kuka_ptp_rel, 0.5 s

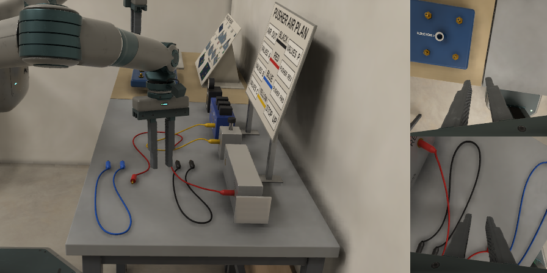R joints 117 52 -122 118 -86 78 -49, 540 -322 83, 5 -12 -99, -94 -35 0, 28. L joints 138 74 -117 120 -70 101 -119, 438 437 228, 0 0 -100, 30 -96 0, 28. Torso joints 650. Base. Camera 519 -1403 604, 11 92 -38, 99 -8 7

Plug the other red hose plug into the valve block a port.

R: PTP_REL {A1 0.57, A2 -1.81, A3 -0.81, A4 8.50, A5 1.04, A6 -1.48, A7 26.36}
L: PTP_REL {A1 -0.08, A2 0.01, A3 -0.05, A4 0.05, A5 -0.08, A6 -0.10, A7 0.02}
SET_torso({t1 0.9})
